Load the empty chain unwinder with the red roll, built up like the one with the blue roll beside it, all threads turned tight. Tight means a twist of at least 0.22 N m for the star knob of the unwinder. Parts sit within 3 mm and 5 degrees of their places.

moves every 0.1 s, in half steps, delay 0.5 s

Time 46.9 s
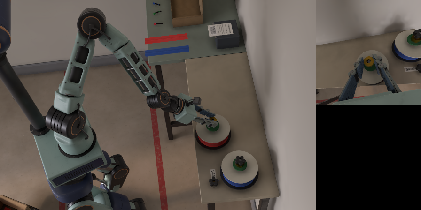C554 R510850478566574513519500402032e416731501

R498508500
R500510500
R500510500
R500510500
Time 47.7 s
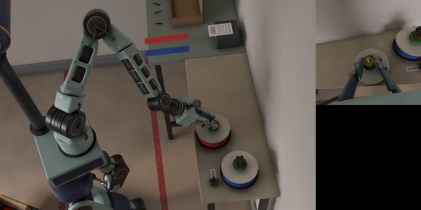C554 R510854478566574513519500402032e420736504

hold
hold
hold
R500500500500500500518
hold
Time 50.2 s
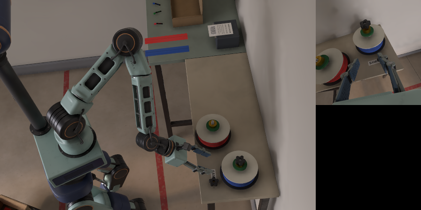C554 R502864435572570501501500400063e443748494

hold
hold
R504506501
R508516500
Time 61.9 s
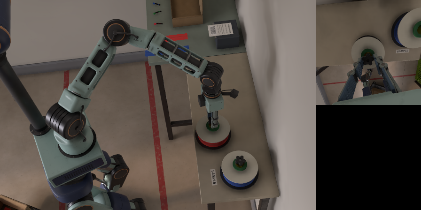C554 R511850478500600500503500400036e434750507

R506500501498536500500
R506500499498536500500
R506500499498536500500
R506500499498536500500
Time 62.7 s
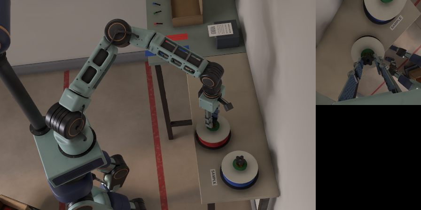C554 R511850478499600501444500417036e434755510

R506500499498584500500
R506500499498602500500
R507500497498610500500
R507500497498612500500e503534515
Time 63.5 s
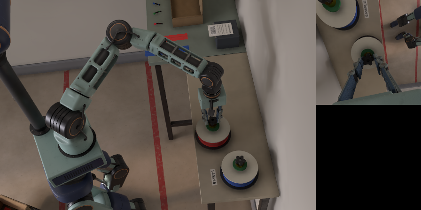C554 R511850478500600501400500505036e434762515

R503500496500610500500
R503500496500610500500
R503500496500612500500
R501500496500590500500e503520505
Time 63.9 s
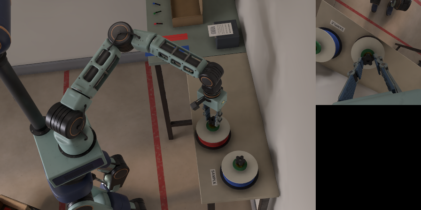C554 R511850478500600501437500578036e434768518

R500498498500558500514
R500498498500530500500
R500500498500512500500
hold
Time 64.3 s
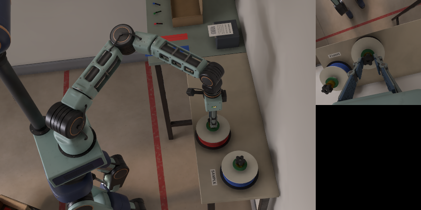C554 R511850478500600500515500599036e435773520

hold
hold
R500500500500462500500
R500500500500422500500
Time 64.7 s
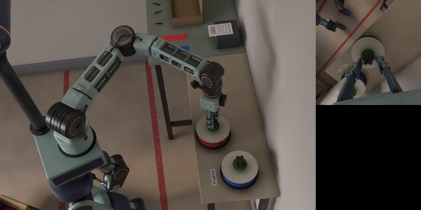C554 R512850478500600500542500591050e435775520

R500500500500400500500e499482494
R500498500500392500500
R500500500500390500500
R500500498500388500500e500480492
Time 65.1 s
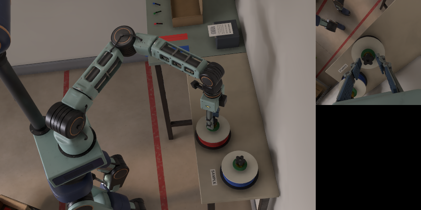C554 R512850478500600500532500595050e435775520

R500500500500388500500
R500500500500390500500
R498500500500390500500
R500498498500390500500
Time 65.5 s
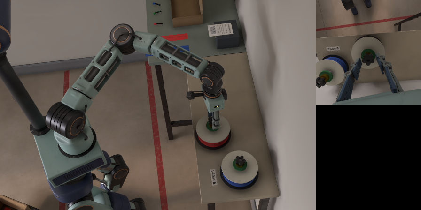C554 R512850478500600500466500594050e435771519

R500500500500388500500e498478489
R500500500500390500500
R500500500500390498500
R500500500500390498500
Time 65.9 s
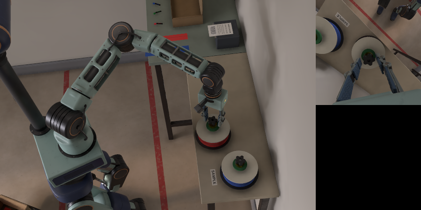C554 R512850478500600501407499538050e435766517

R498500500500390500500
R500500500500390500500
R500500500500390500500e497476483
R500500500500392500500
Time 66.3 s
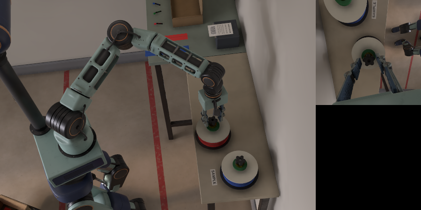C554 R512850478499600501415500447050e435759513

R500500502500390500500
R500498500500388498500
R500498498500390498500
R500500500500390500500
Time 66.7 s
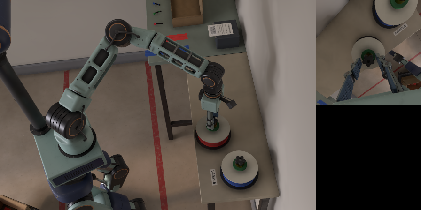C554 R512850478499600500482500402050e435753508

R500500500500390500500
R500500500500394500500
R500500500500420500500
R500500502500448500500
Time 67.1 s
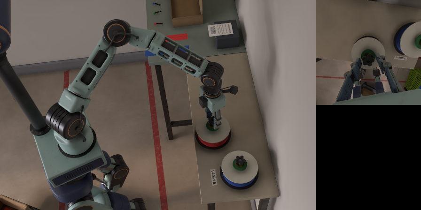C554 R512850478500600500561500421050e434746503

R500500500500474500500
hold
hold
R500500500500500500460
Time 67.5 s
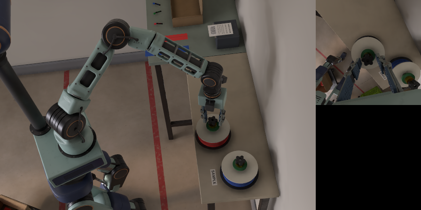C554 R512850478500600500597500478050e435742497

R500500500500500500460
R500500500500500500460
R500500500500500500460
R500500500500500500490
R500500500500500500490
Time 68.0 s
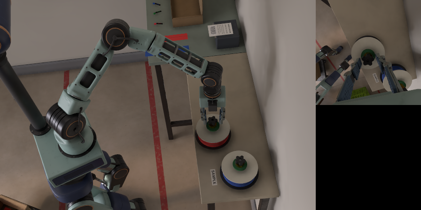C554 R512850478500600500600500495050e435740495

R500500500500500500490
hold
hold
hold
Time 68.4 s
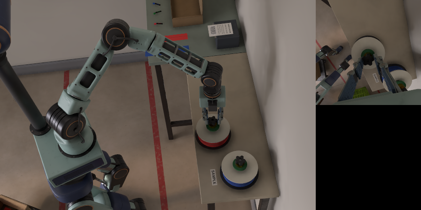C554 R512850478500600500600500495036e435740495

hold
R500500500500540500500e498514518
R500500500500580500500
R500500500500600500500
R502500500500606500500
R502500500500612500500
R502500500500612500500
R502500500500612500500
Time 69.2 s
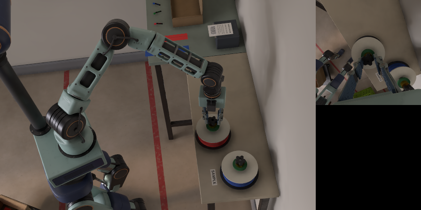C554 R511850478500600500597500475036e435741497

R504500501500606500500
R504500501500580500500
R504500501500552500500
R504500501500538500500
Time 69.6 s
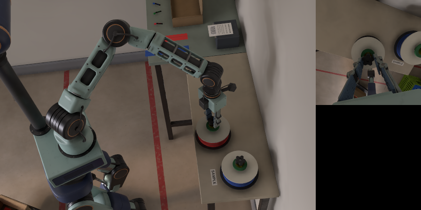C554 R511850478500600500540500408036e434748505

R504500501500536500500e502516511
R506500501500536500500
R506500501500538500500
R506500501500536498500
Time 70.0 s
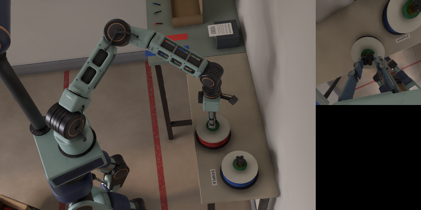C554 R511850478500600500484500401036e434752508

R506500501500536498500
R506500501500536500500
R506500501500536498500
R506500499498536498500
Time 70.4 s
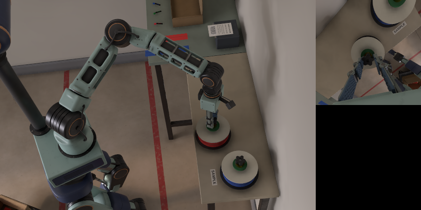C554 R511850478499600500454500411036e434755511

R506500499498542500500
R506500499500568498500
R506500499498596500500
R506500499498608500500e502532519
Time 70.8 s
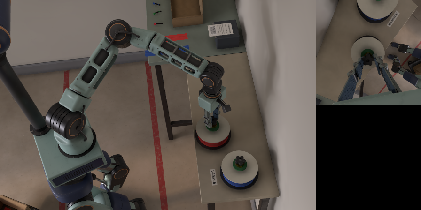C554 R511850478499600500434500425036e434757511

R506500499498612500500
R506500499498612500500
R505498497498612500500
R505498497500612500500e502530511
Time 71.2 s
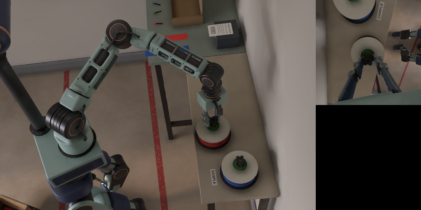C554 R511850478499600500405499469036e434761514

R505498497500612500500
R505498497498610500500
R505498497498610500500
R503498496500610500500
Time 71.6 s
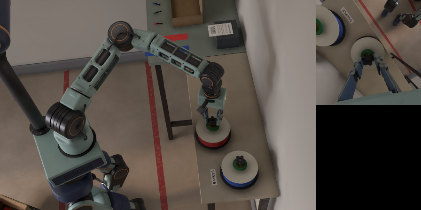C554 R511850478499600501413499549036e434766517

R503498496500606500500e503524507
R503498496498584500500
R502498498498556500514
R502498498500528500500
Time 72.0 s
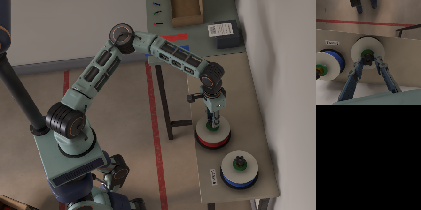C554 R511850478500600501478499598036e435772519

hold
R498500498
hold
hold
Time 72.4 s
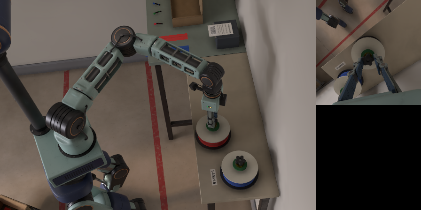C554 R511850478500600501536500593036e435776520

hold
R500500500500464500500
R500500500500428500500
R500500500500406500500e499486496
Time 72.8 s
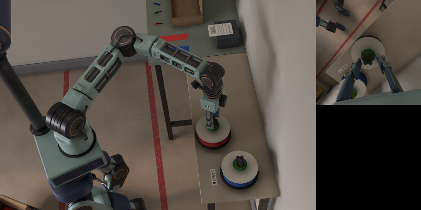C554 R512850478500600501543499590050e435776520

R500500500500396500500
R500500500500390500500
R500500500500388500500
R500500500500390498500e497478493
R500500498500390498500
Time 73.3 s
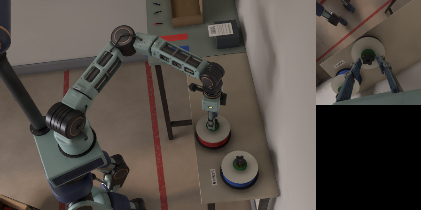C554 R512850478500600501509499600050e435773520

R500500500498390500500
R500500500498388500500
R500500500500388500500e500480490
R500500500500388500500
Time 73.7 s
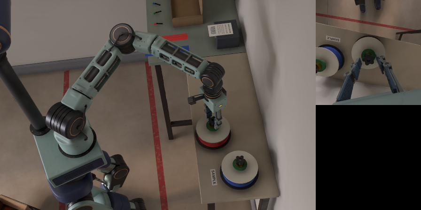C554 R512850478499600501441499581050e435769518

R500500500500390500500
R500498500500390500500
R500500498500390500500
R500500500500390500500
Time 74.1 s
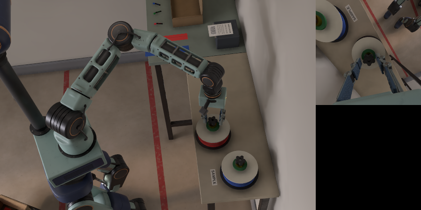C554 R512850478500600500400500500050e435763515

R500500500500388500500
R500500500500390500500e498474481
R500500500500390500500
R500500500500388500500
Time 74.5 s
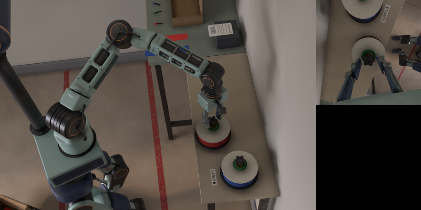C554 R512850478499600500433500426050e435757511

R498500500500388500500
R498500500500390500500
R500500500502390500500
R500498500502394500500e504478472
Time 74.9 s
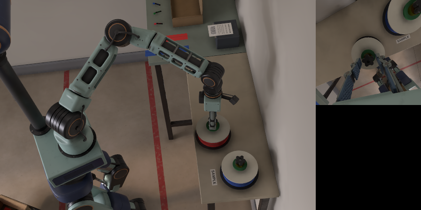C554 R512850478499600500509500400050e435751507

R500498500500418500500
R500500502500446500500
R500500500500472500500
hold
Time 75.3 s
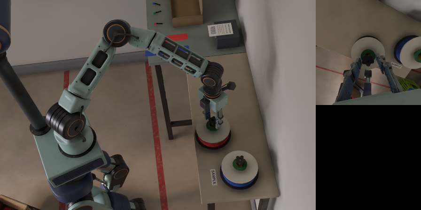C554 R512850478500600500580500440050e435744500

hold
R500500500500502500460
R500500500500502500460
R500500500500500500460
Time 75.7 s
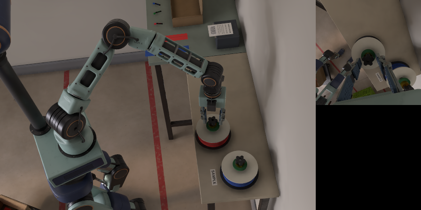C554 R511850478500600500599500488050e435742497

R500500500500500500460
hold
hold
hold
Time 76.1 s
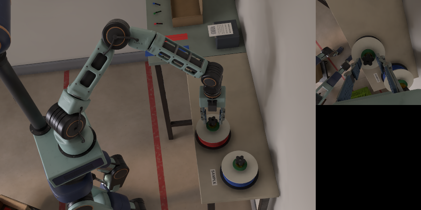C554 R512850478500600500600500491046e435742497

hold
R500500500500534500500
R500500500500572500500
R500500500500594500500
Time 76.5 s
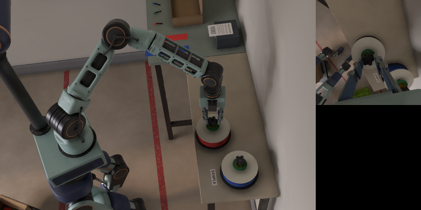C554 R512850478500600500600500491036e435742497

R500500500500604500500
R502500500500610500500
R502500500500612500500
R502500500500612500500
R502500500498610500500e498534530
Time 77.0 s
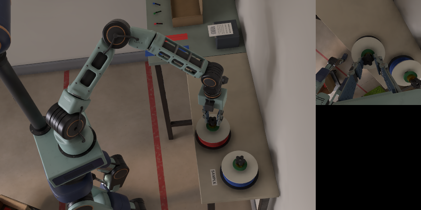C554 R511850478500600500586500449036e435744500

R504500501498612500500
R504500501500612500500
R504500501500610500500
R504500501498612500500
